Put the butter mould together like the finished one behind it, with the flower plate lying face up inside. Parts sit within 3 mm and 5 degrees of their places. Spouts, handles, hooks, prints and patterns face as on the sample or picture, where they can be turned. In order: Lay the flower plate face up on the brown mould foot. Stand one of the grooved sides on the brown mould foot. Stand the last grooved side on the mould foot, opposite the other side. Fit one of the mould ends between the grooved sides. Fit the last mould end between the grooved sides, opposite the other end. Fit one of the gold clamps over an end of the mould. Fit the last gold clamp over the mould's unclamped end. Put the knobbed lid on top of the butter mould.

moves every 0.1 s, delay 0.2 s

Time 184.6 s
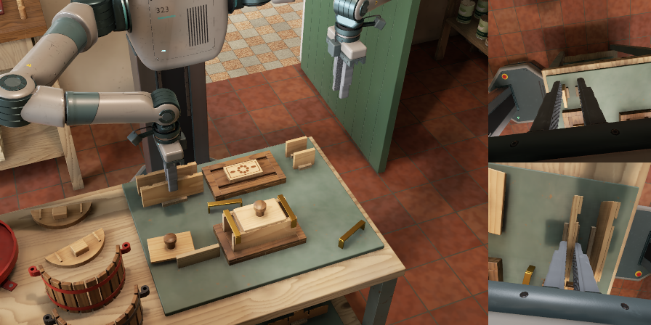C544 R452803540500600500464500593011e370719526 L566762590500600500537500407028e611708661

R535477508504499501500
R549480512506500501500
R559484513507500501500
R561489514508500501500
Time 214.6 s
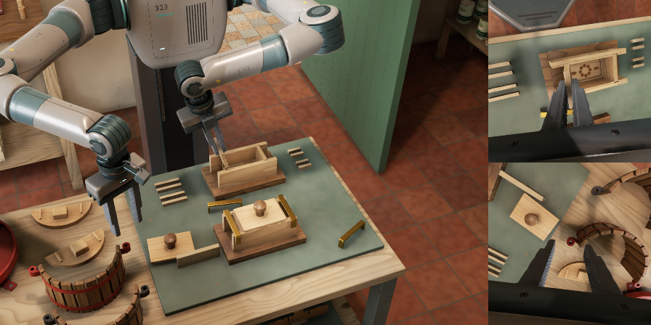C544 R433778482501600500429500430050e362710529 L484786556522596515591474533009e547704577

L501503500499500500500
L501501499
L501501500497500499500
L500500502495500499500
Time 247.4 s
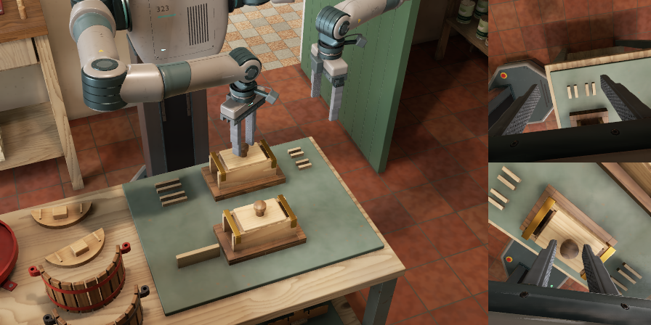C544 R500788562500600500438500422045e423710528 L556778595500600500536500407105e612712659

R479467494
R468466490e465479497
R459467487e456479497
R455469485
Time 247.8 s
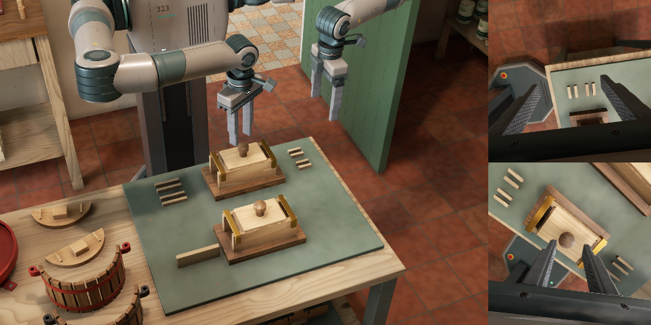C544 R497778561500600500438500422045e419704528 L556778595500600500536500407105e612712659

R459472487
R467476490
R479483494
R489490497
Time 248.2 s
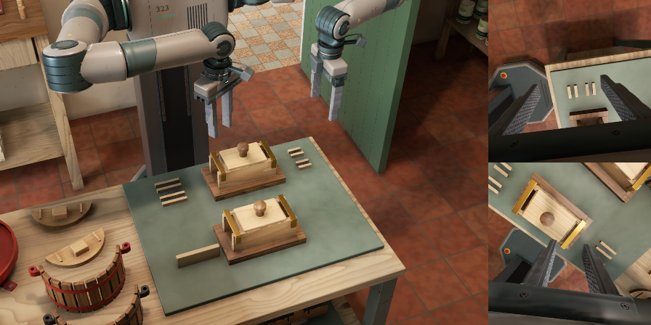C544 R483767556500600500438500422045e403697526 L556778595500600500536500407105e612712659

hold
hold
hold
hold
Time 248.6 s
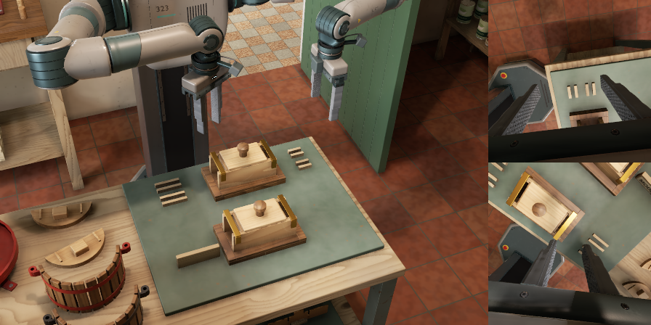C544 R478763554500600500438500422045e398695527 L556778595500600500536500407105e612712659

hold
hold
hold
hold
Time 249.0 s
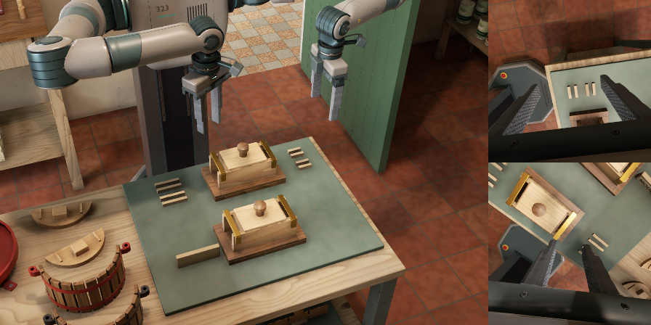C544 R478763554500600500438500422045e398695527 L556778595500600500536500407105e612712659

hold
hold
hold
hold
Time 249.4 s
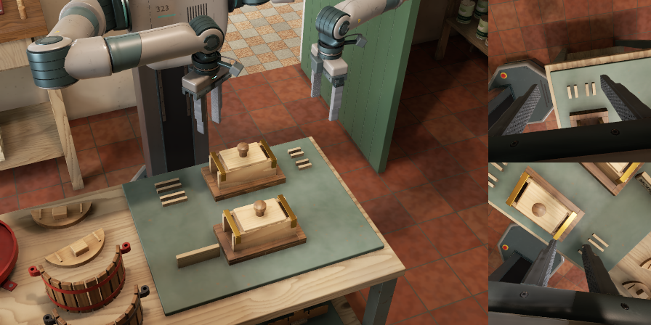C544 R478763554500600500438500422045e398695527 L556778595500600500536500407105e612712659

done
